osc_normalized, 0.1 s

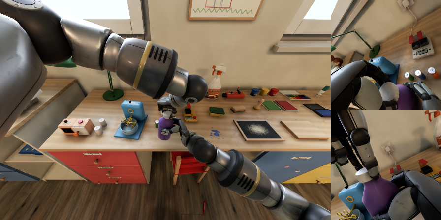R 583 -2 155, 33 88 -34, 94 -35 -1, 50, tips 13 10 105, 17 73 105, 3 73 105, -11 72 102, -23 73 92. L 586 -12 223, -2 8 -100, -82 -57 -3, 31, tips 12 -18 104, 19 -61 105, 6 -62 105, -8 -36 47, -18 -35 43. Camera 254 0 550, 74 0 -67, 0 -100 0

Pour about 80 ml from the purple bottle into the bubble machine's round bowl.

[0.000, 0.000, 0.000, 0.000, 0.000, 0.000, 0.11, 0.000, 0.000, 0.000, 0.000, 0.000, 0.000, 0.000, 0.000, 0.000, 0.000, 0.000, 0.000, 0.000, 0.000, 0.000, 0.005, 0.002, -0.001, -0.003, -0.028, 0.321, 0.61, 0.000, 0.000, 0.000, 0.000, 0.000, 0.000, 0.000, 0.000, 0.000, 0.000, 0.000, 0.000, 0.000, 0.000, 0.000]
